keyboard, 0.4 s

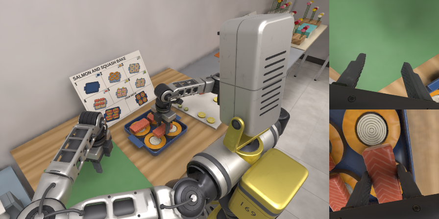R 11 678 645, 1 100 0, 70 -1 -71, 43. L -211 634 429, 0 100 0, 18 0 98, 62. Base. Camera 755, 2 65 76, 100 -3 0

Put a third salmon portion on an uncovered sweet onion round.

R> a32 f27 s23 x6
